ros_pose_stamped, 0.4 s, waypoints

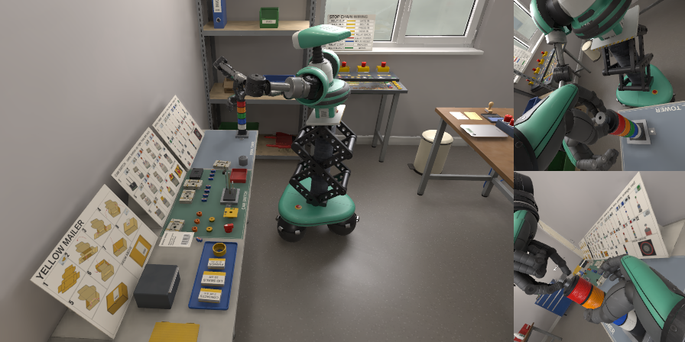R 502 129 195, -72 70 -2, 70 72 0, 71, tips 15 4 125, 21 90 125, 4 90 125, -12 91 121, -28 92 108. L 467 161 263, 0 0 -100, 77 64 0, 18, tips 15 -30 124, 24 -63 125, 6 -63 125, -10 -43 56, -22 -42 51. Base. Camera -272 1862 942, 30 -78 -55, -94 -35 -1
right_pose: {position: {x: 0.5016, y: 0.1291, z: 0.1952}, orientation: {x: -0.268, y: -0.663, z: -0.263, w: 0.648}}
right_gripper: {position: 0.0714}
right_thumb: {thumb_x: 0.0149, thumb_y: 0.0038, thumb_z: 0.1245}
right_index: {index_x: 0.0211, index_y: 0.0903, index_z: 0.1253}
right_middle: {middle_x: 0.0040, middle_y: 0.0903, middle_z: 0.1252}
right_ring: {ring_x: -0.0123, ring_y: 0.0909, ring_z: 0.1214}
right_little: {little_x: -0.0280, little_y: 0.0925, little_z: 0.1079}
left_pose: {position: {x: 0.4674, y: 0.1613, z: 0.2632}, orientation: {x: -0.424, y: -0.906, z: 0.001, w: 0.001}}
left_gripper: {position: 0.0177}
left_thumb: {thumb_x: 0.0151, thumb_y: -0.0301, thumb_z: 0.1239}
left_index: {index_x: 0.0238, index_y: -0.0629, index_z: 0.1247}
left_middle: {middle_x: 0.0055, middle_y: -0.0627, middle_z: 0.1253}
left_ring: {ring_x: -0.0100, ring_y: -0.0431, ring_z: 0.0559}
left_little: {little_x: -0.0218, little_y: -0.0417, little_z: 0.0511}
base: {forward: 0.0000, left: 0.0000, turn_left: 0.000}

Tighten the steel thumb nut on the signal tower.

right_pose: {position: {x: 0.5010, y: 0.1300, z: 0.1949}, orientation: {x: -0.272, y: -0.666, z: -0.263, w: 0.644}}
right_gripper: {position: 0.0716}
right_thumb: {thumb_x: 0.0150, thumb_y: 0.0035, thumb_z: 0.1245}
right_index: {index_x: 0.0211, index_y: 0.0905, index_z: 0.1252}
right_middle: {middle_x: 0.0039, middle_y: 0.0903, middle_z: 0.1251}
right_ring: {ring_x: -0.0124, ring_y: 0.0903, ring_z: 0.1214}
left_pose: {position: {x: 0.4665, y: 0.1627, z: 0.2630}, orientation: {x: 0.009, y: -1.000, z: -0.004, w: 0.003}}
left_gripper: {position: 0.0250}
left_thumb: {thumb_x: 0.0163, thumb_y: -0.0259, thumb_z: 0.1238}
left_index: {index_x: 0.0240, index_y: -0.0677, index_z: 0.1248}
left_middle: {middle_x: 0.0055, middle_y: -0.0668, middle_z: 0.1255}
left_ring: {ring_x: -0.0101, ring_y: -0.0434, ring_z: 0.0556}
left_little: {little_x: -0.0213, little_y: -0.0413, little_z: 0.0517}
base: {forward: -0.0001, left: 0.0000, turn_left: 0.000}
